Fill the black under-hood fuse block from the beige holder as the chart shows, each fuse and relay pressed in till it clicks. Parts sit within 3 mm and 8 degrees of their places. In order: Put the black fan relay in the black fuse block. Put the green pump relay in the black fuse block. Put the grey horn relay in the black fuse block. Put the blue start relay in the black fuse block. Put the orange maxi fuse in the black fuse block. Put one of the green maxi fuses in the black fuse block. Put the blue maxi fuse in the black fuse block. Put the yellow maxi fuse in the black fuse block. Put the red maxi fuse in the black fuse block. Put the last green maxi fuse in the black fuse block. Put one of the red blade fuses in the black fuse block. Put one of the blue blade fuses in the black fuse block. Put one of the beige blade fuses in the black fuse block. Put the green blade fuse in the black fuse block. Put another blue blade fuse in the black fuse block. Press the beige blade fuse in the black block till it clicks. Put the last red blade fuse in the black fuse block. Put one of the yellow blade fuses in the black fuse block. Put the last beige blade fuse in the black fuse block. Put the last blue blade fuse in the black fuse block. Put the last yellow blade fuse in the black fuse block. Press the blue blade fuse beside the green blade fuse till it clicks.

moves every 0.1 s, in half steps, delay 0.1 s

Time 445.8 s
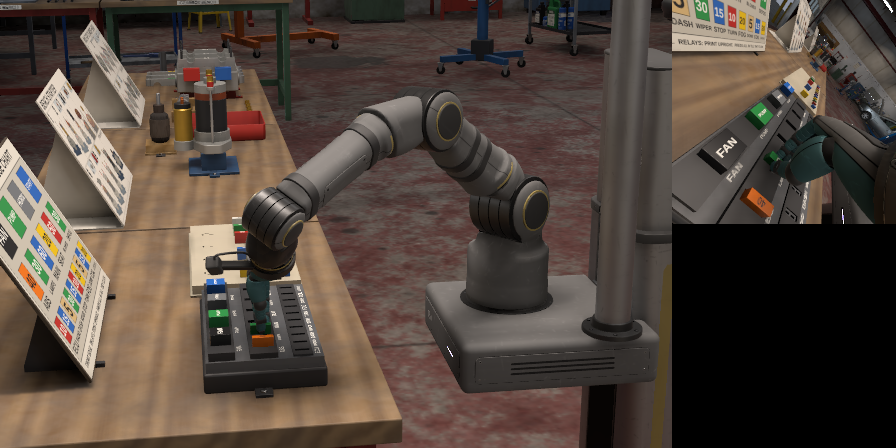C516 R473644616498600503488497599003t511531604i514547605m504547605e533577643

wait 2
Rt502522491i503484493m500489495
Rt500508497i502495498m500496498
Rt500499500i500501500m500501500
R501494502i500502500
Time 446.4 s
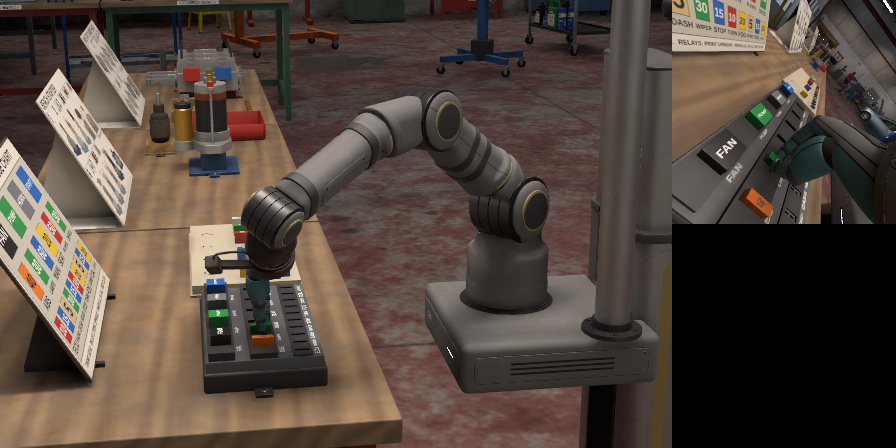C516 R473644616498600503488497599004t511530604i514546605m503547605e533577643

R501490502t500499500i499502500m500502500
R500486504t500498500i499502500m500502500
R498478517t501495500i500505500m500505500
R495472534i503504500
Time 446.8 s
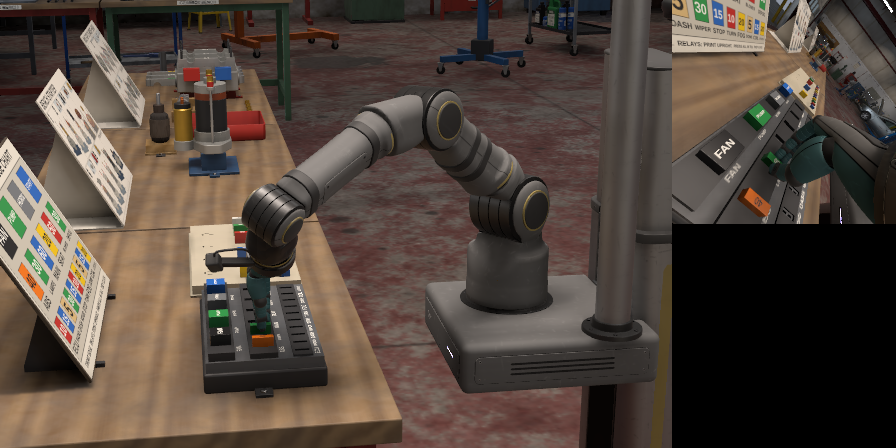C516 R473643616498600503488497599008t511528604i514549605m504550605e533577643

R492474565i504504500m501504500
R488480592i505502501
R483488622m502501500
R481494639499500498500i502501500m501500500
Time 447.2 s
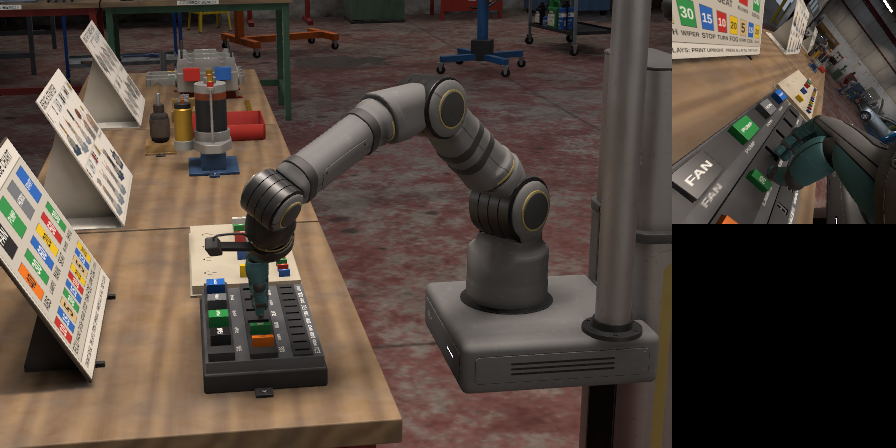C516 R472639623498600503488497599017t512524604i517554605m504554605e535573648

R480496651
R479498653i501500500
R480498655499498498500
R480500655
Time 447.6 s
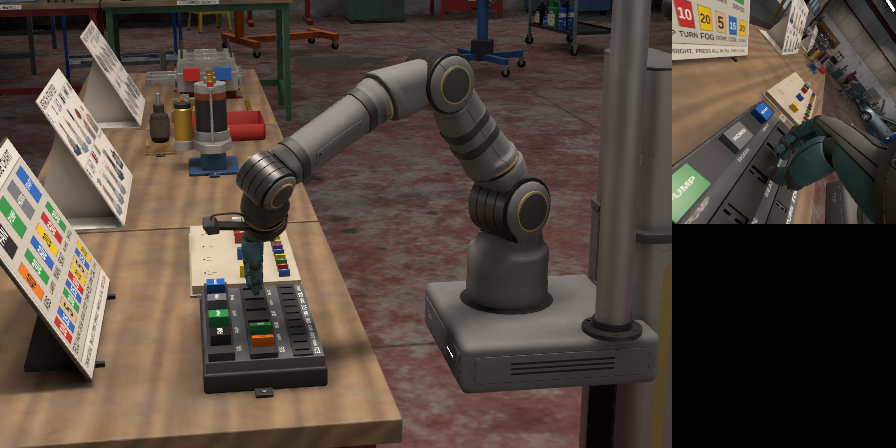C516 R469638644498600502488498599018t512524604i519555605m505555605e538565657

R480500655
R480500655
R478498656
R478498656499500498500
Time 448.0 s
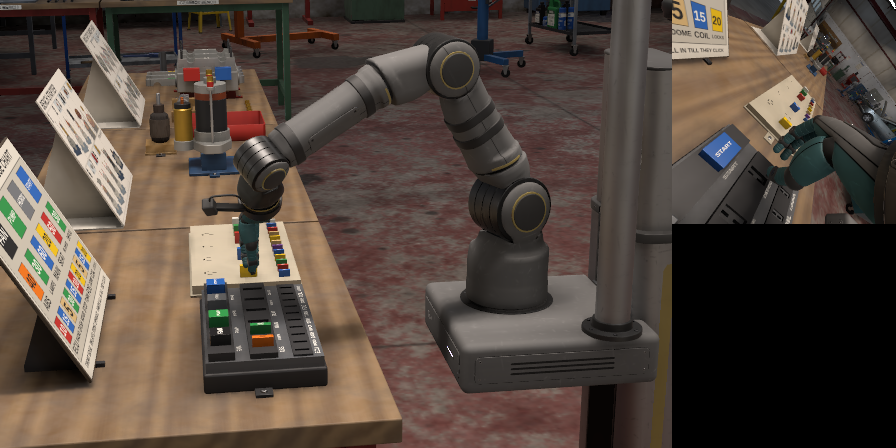C516 R466638667499600502487498599018t512524604i520554606m505555605e541561665

R480498655
R480500655
R480500655498500501500
R480502655
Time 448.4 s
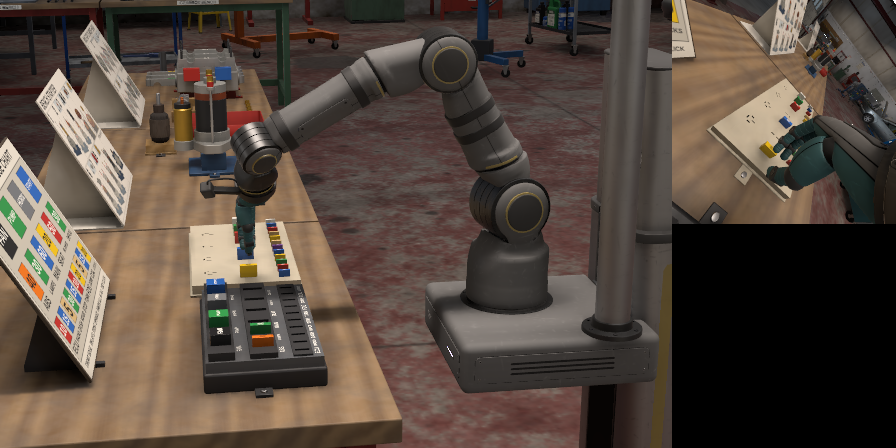C516 R463638691500600501487499599018t512524604i520554606m505555605e541560671

R481510648
R482522638500500500500
R486538607
R491552573
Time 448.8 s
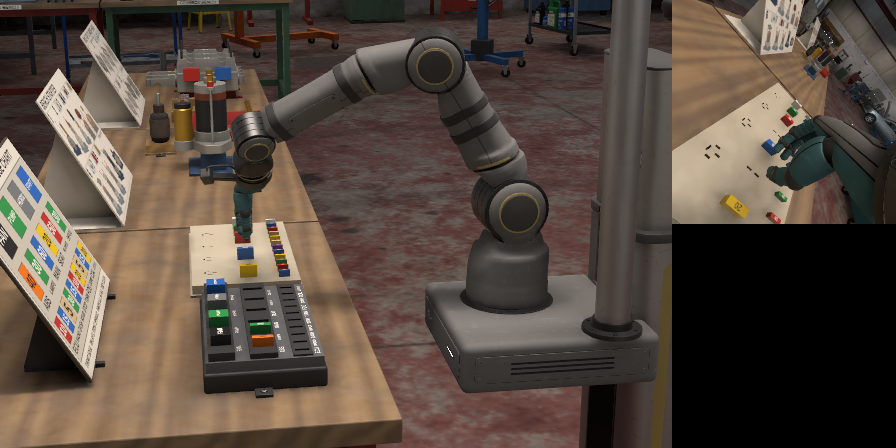C516 R461640713500600500487500599018t512524604i520554606m505555605e538562676

R495552539
R498544517
R499530507
R499518503500500500500
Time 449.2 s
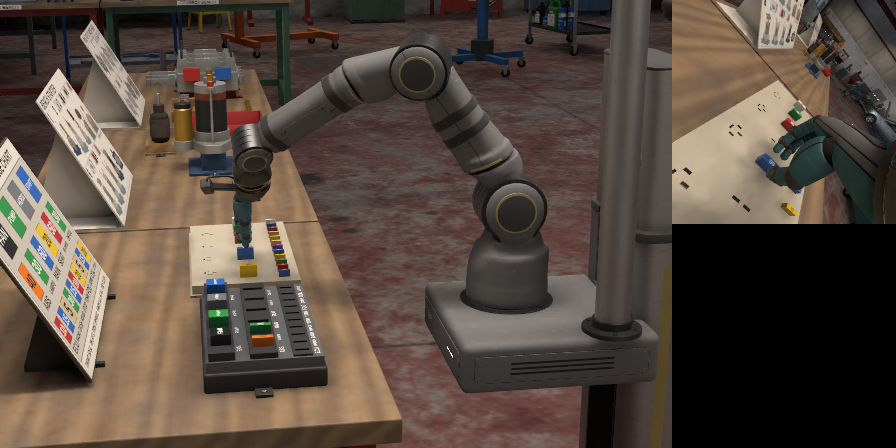C516 R459647723500600500487500599018t512524604i520554606m505555605e533564678

hold
R500504500
hold
hold
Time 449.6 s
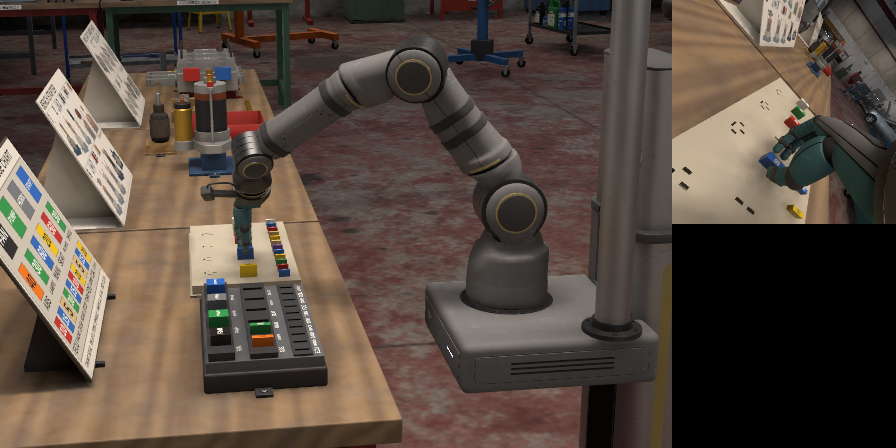C516 R459649723500600500487500599018t512524604i520554606m505555605e532565678

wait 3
R500500500
hold
R499500498
hold
hold
R500500500t500504501i500494500m500495500
hold
Rt500504501i500493500m500495500
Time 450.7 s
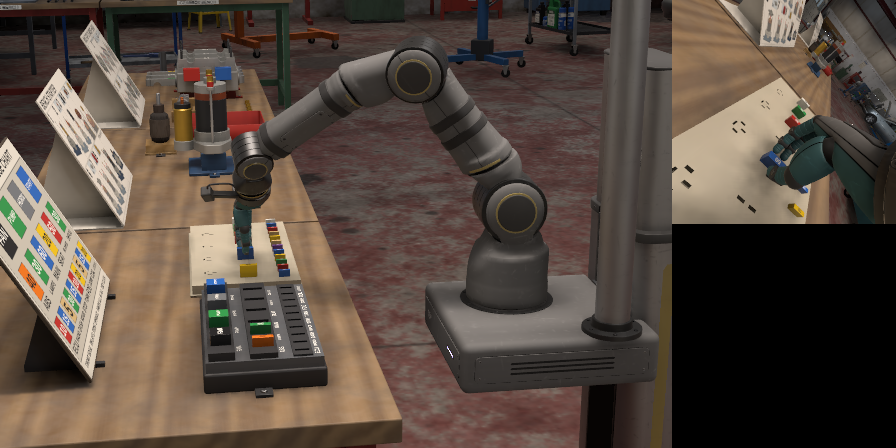C516 R459649722500600500487500599014t512525605i520552606m505552606e532565678

Rt500506500i500493500m500494500
Rt500507500i500493500m500495500
Rt500502499i500497499m500494499
Rt501508497i498495498m500497498
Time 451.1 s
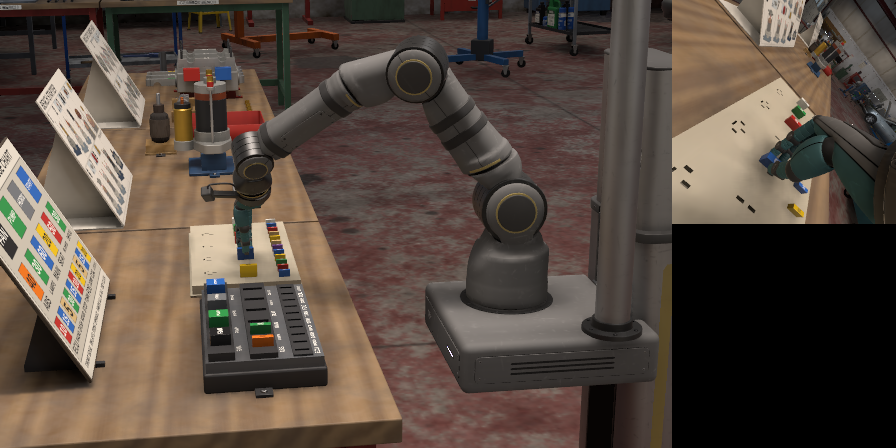C516 R460649723500600500487500599006t512528606i521546607m505547606e532565678

Rt502515495i498493497m500495497
Rt502522492i498492496m499495496
Ri498492496
Rt502520492i498492496
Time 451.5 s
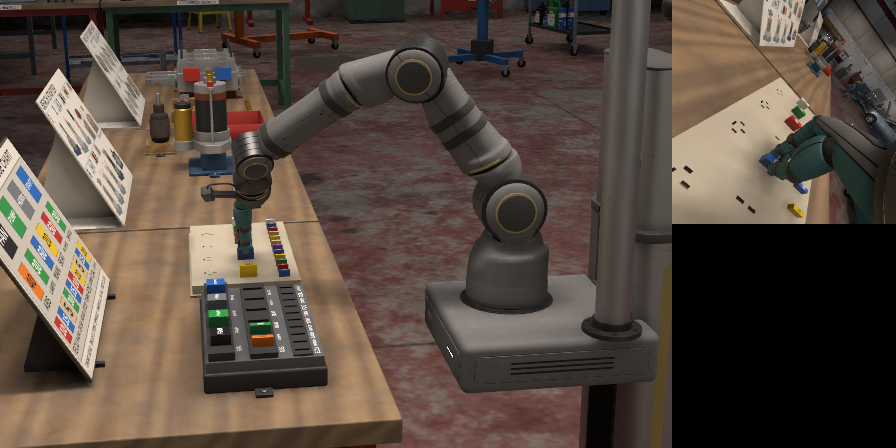C516 R459649723500600500487500599004t512529605i520544606m505546605e532565678

Ri498492496
Ri498492496
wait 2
R500490500
R500480500
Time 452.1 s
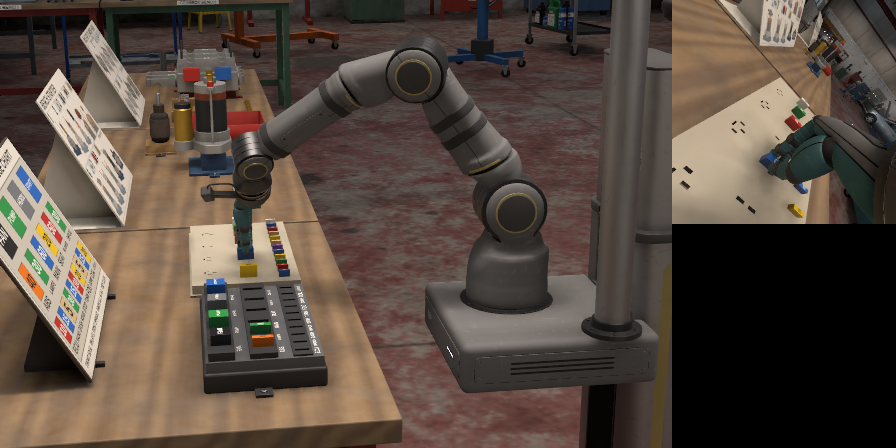C516 R459649723500600500487500599004t512529605i521544606m505546604e532565678

R500458496
R501438488
R505426461
R509424432
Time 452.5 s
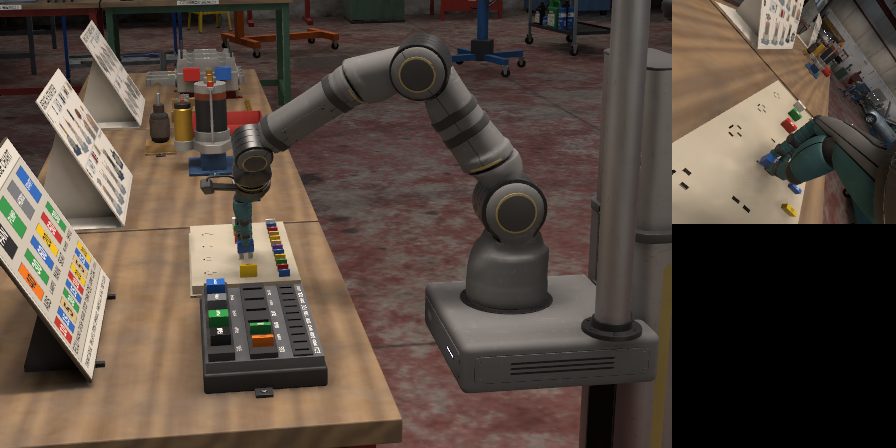C516 R460645722500600500487500599004t511529605i521543606m505547605e534564678

R515442395
R518462371500502500500t505519493m500493497
R519482356
R520494349
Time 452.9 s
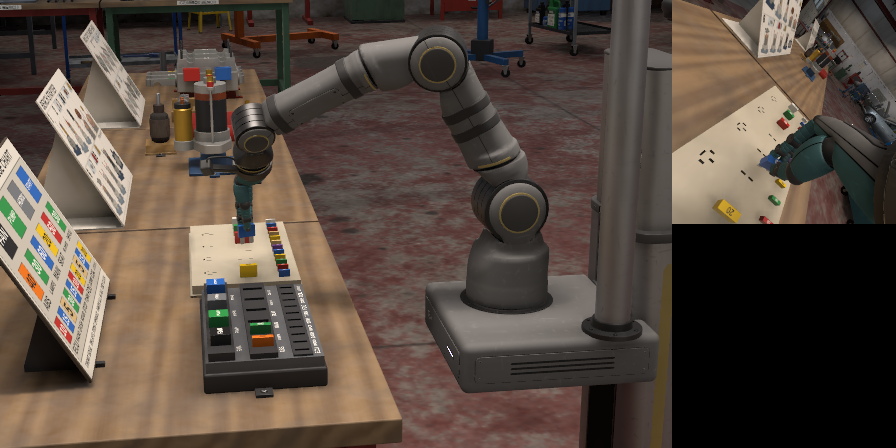C516 R461635709499600500487500599003t510529605i520543606m505548605e540560675

R520498349499502498500
R519500348e501502472
R520500349499502498500t506519493i498493496e494506471
R519500348
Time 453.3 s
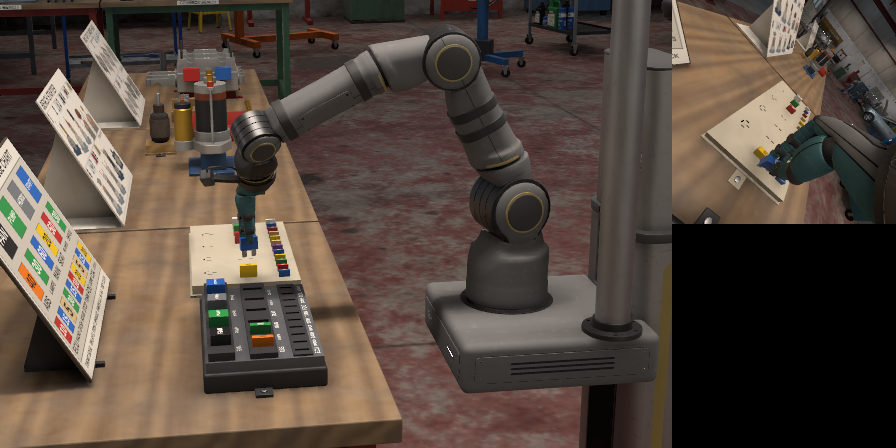C516 R464634686500600500488500599003t510529605i520543606m505548605e543560671

R522500348
R521500347500502500500
R522500348
R520500349499502498500
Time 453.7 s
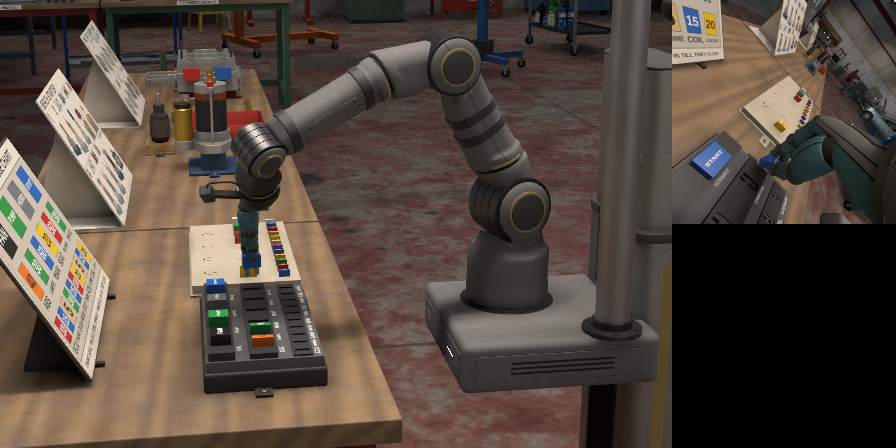C516 R467634663500600500489500599003t511529605i521543606m505548605e541561665

R520502354499502498500
R519504361
R516510381t507519493i497493496
R513516405
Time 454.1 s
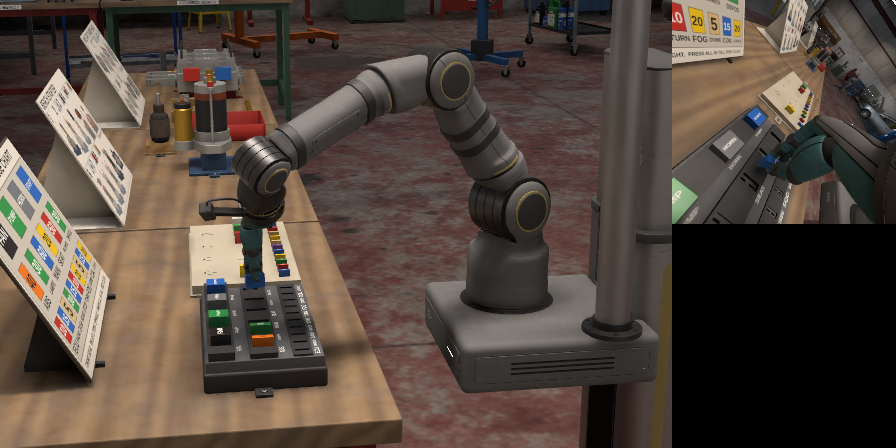C516 R470634641500600501490499599003t511529605i521543606m505548605e537566657

R509524439498502501500
R504526469
R501524488
hold
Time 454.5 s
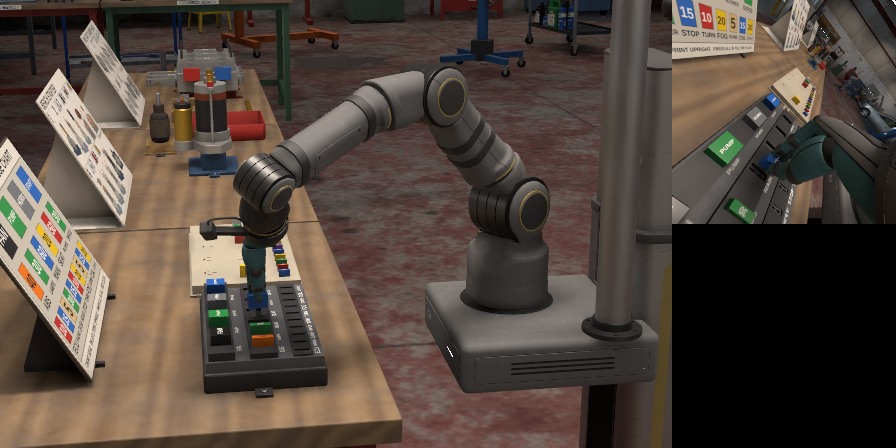C516 R472638628500600500491500600004t512529605i520543606m505547605e535570651

hold
R499504503
hold
hold
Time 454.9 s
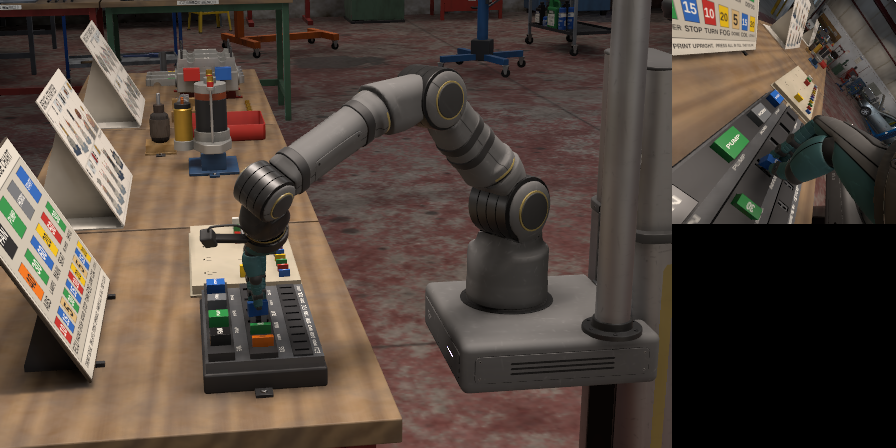C516 R471639628500600500491500600004t512529605i520543606m505547605e534571651

hold
hold
hold
hold
R499498503
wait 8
R501500502501508502500
R501500502499516503500
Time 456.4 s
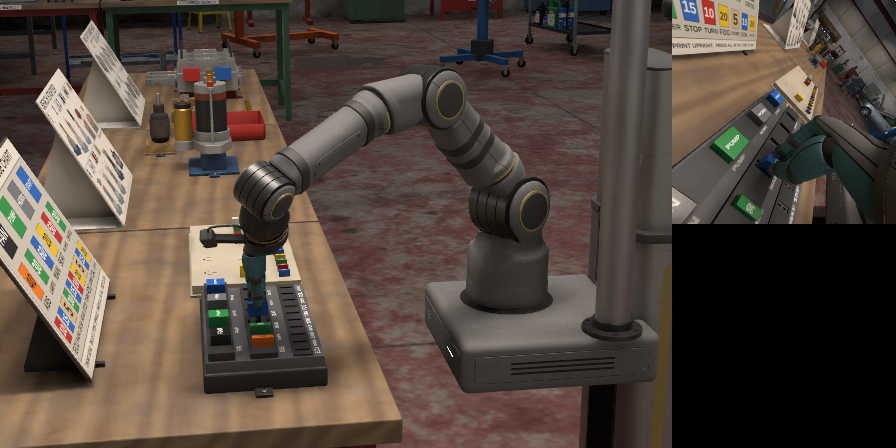C516 R471640628500600500491500600004t512529605i520543606m505547605e534571651

R503502501498524505500
R503502501498526505500
R501506502500520504500
R501508502
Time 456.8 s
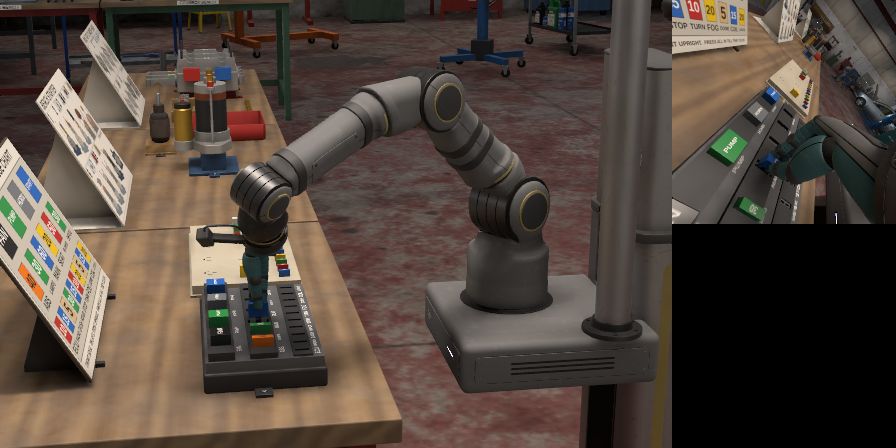C516 R472640628498600500500500600004t512529605i520543606m505547605e534572650

R500508500t507520493i498492496
hold
hold
R499500503
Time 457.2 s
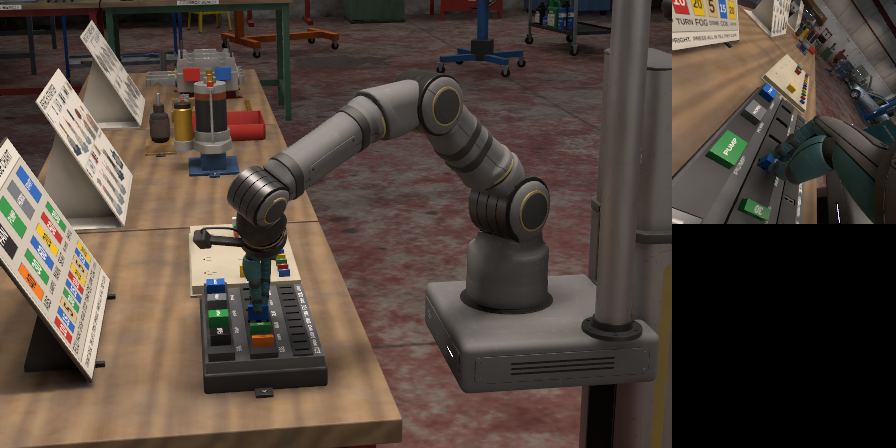C516 R472641628497600500506500600004t512529605i520543606m505547605e533573649

hold
hold
R498504501t508528487i496488494m499490495
R498508501t509534482i495485491m499487493
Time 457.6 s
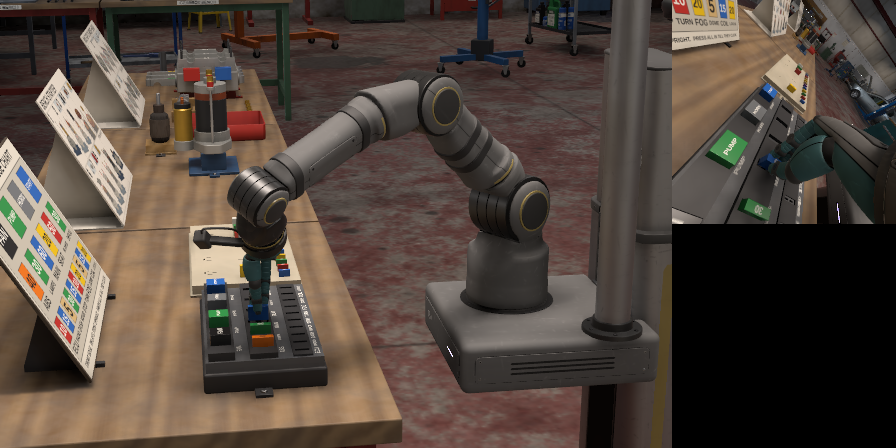C516 R472641628497600500506500600004t512529605i521543606m505547605e533573649

R499516498
R500522500i496484491
R500530500
R498530501
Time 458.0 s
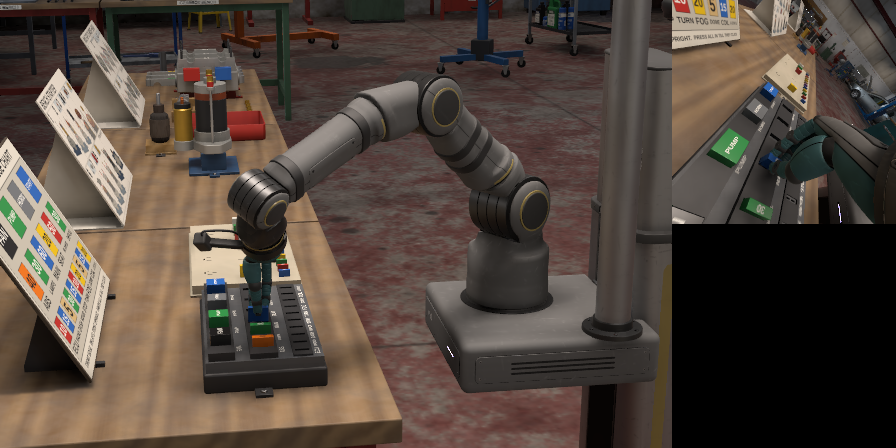C516 R472642628496600500505500600003t512530604i521544605m504547605e533573649

R498528501
R498522501
R499506503t505531483i496484492m500485492
R500496504
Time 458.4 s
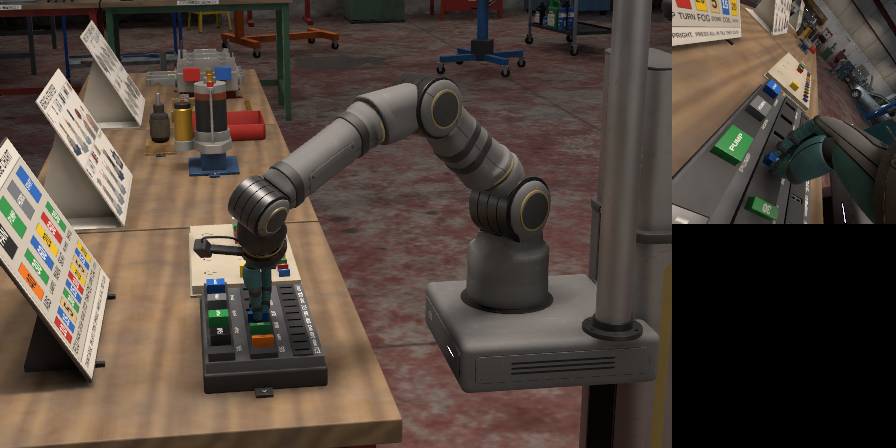C516 R472644628496600500505500600003t512531604i520544605m504547605e532574649

R500494504
R499494503
hold
hold
